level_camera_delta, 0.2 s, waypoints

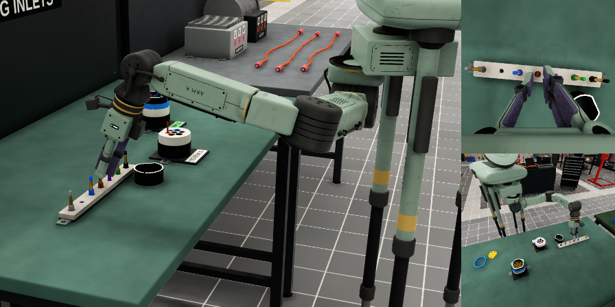R -262 548 1363, -37 93 8, 22 0 98, 18. Base. Camera 1460, 1 35 94, 100 -2 0

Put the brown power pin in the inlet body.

R500500500500500500482
